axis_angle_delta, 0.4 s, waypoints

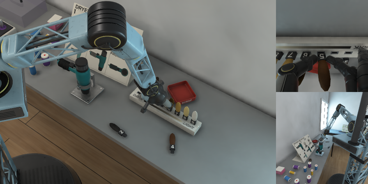R 745 33 67, 35 29 -89, -60 80 2, 23, tips 0 -24 175, 30 105 172, 0 22 178, -30 96 175. Base. Camera 342 -1031 1456, 17 63 -76, 97 -25 1

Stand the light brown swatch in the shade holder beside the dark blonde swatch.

position: -0.2 0.0 0.0; rotation: 0.78 0.57 -0.27 0.1; gripper: 2.9; thumb: 0.0 -0.6 0.1; index: 0.0 0.0 0.0; middle: 0.0 0.1 0.0; ring: 0.0 0.1 0.0
base: 0.0 0.0 0.0
